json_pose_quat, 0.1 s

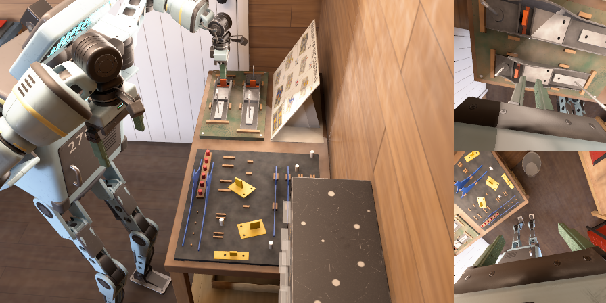R 395 -171 492, 0 0 -100, 0 -100 0, 110. L 196 611 115, 1 1 -100, 36 -93 0, 20. Base. Camera 932 -653 1124, -36 61 -70, 88 47 -5
{"right": {"position": [0.395, -0.171, 0.492], "rotation": [0.001, -1.000, 0.000, -0.002], "gripper": 0.110}, "left": {"position": [0.196, 0.611, 0.115], "rotation": [0.003, -0.983, -0.181, -0.006], "gripper": 0.020}, "base": [0.000, 0.000, 0.000]}

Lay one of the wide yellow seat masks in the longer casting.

{"right": {"position": [0.396, -0.171, 0.491], "rotation": [0.001, -1.000, 0.000, -0.001]}, "left": {"position": [0.224, 0.569, 0.129], "rotation": [0.003, -0.988, -0.152, -0.008]}}
